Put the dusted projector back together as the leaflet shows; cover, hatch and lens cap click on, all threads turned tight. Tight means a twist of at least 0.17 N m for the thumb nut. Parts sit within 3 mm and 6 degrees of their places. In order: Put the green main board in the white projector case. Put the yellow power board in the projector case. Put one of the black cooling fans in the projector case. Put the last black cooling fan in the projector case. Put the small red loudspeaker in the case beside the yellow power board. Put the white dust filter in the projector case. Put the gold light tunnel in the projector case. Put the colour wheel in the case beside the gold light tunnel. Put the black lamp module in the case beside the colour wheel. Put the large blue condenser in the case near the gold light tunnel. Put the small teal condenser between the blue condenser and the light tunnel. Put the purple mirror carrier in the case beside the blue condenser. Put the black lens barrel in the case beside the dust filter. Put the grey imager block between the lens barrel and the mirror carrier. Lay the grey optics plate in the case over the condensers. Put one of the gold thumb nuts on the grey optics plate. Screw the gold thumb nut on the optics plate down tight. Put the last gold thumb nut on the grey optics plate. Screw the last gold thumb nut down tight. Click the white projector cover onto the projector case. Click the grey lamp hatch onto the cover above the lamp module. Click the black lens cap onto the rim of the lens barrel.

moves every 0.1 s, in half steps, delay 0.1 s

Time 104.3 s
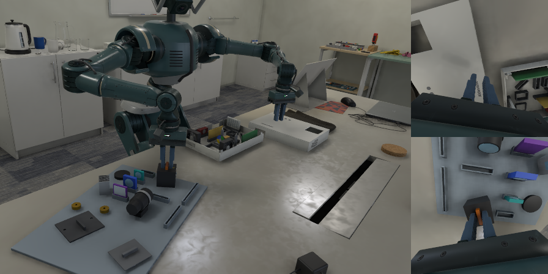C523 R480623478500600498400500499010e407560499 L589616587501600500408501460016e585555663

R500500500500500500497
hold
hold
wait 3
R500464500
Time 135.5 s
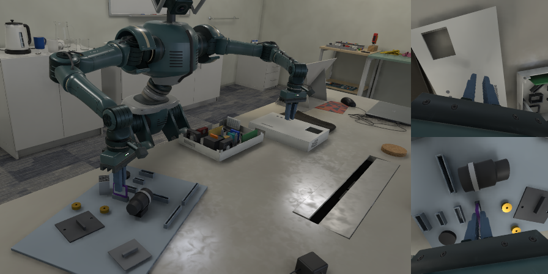C523 R449627451500600498466498406006e396555503 L604616594501600500408501460016e584555667

R506406501500502500500 L544500552e495492533
R546422510500510500500 L529500533
R589456522502516501500
R619484529502522501500
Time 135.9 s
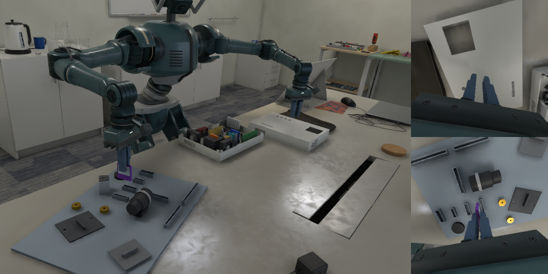C523 R455612453500600498462498408006e396553503 L611616603501600500408501460016e583554673

R625494534500524500500
R625498545500524500500
R621498552501524498500e583504475
R619500558501526498500e582504481
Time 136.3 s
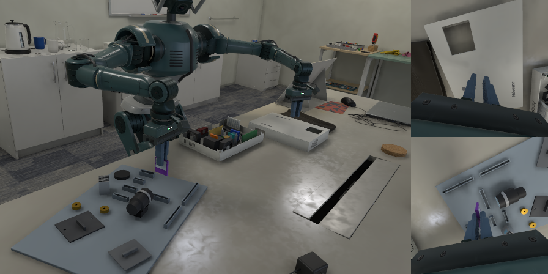C523 R480610461499600498447498415006e411555497 L611616603501600500408501460016e583554674

R616498563501526498500
R612498572500524500500
R608500577502524501500
R602498583502526501500
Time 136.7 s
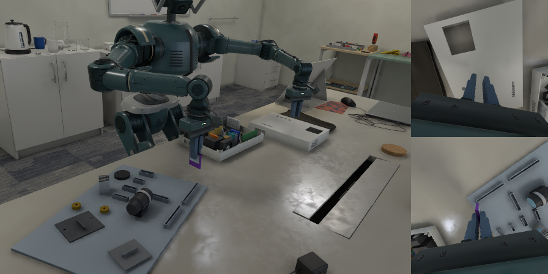C523 R504610475500600499433499426006e429557494 L611616603501600500408501460016e583554673

R595498589501526498500
R592498596501526498500
R586498600500526500500
R580498604500524500500
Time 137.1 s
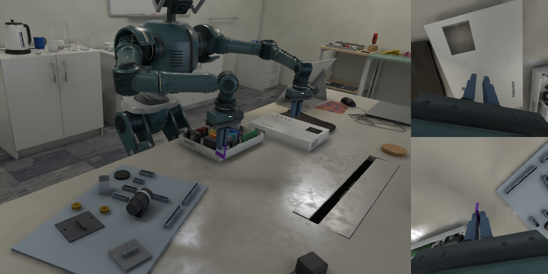C523 R524609494500600499420500440006e446559495 L611616603501600500408501460016e583554673

R573498607500524500500
R566498613500526500500
R560498617503526499500e576496531
R554498620503526499500e572500536
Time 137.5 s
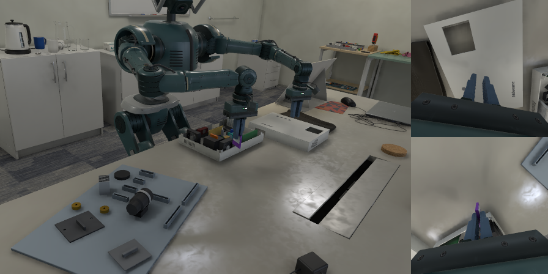C523 R539609518500600499411499455006e464560500 L611616603501600500408501460016e583554673

R547496621500526500500
R540498627500524500500
R533498628500524500500
R524502628502526501500
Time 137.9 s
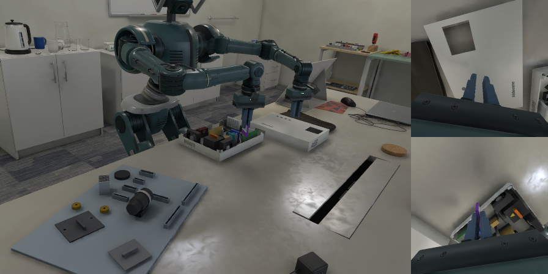C523 R548608544500600499404500472006e479560509 L611616603501600500408501460016e583554673

R517506629503526499500
R509518628501526498500
R503532616500524500500
R502552576
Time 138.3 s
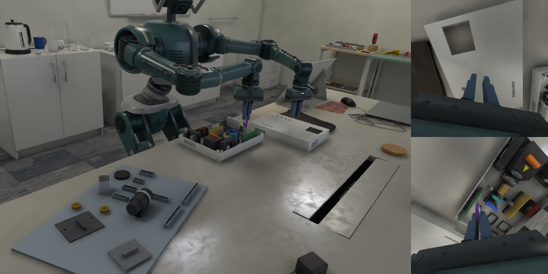C523 R551611571501600499400501490006e491563521 L611616603501600500408501460016e583554673

R501564531500506500500
R500546504
hold
hold
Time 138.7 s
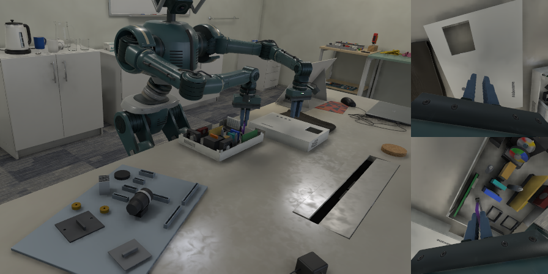C523 R551621578501600499400501495006e495568527 L611616603501600500408501460016e583554673

hold
hold
hold
R498500499
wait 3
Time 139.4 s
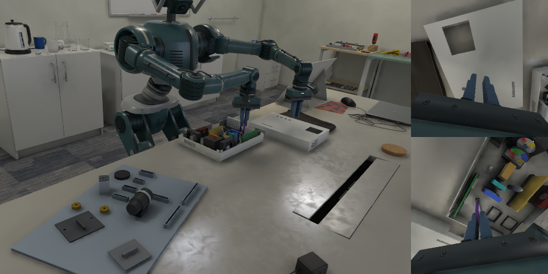C523 R551621578501600499400501495006e494568527 L611616603501600500408501460016e583554674

R500512500
R501522498499498502500
R501518498
R500506500
hold
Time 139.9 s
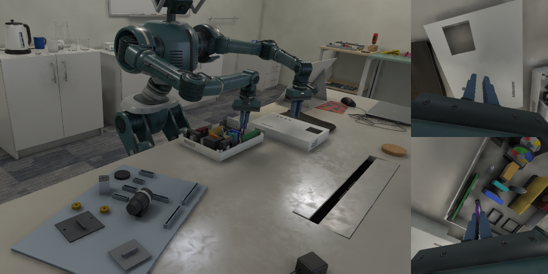C523 R551624577500600499400500494006e494570528 L611616603501600500408501460016e583554674

hold
hold
R500502500498502499500
R500504500
R502508501
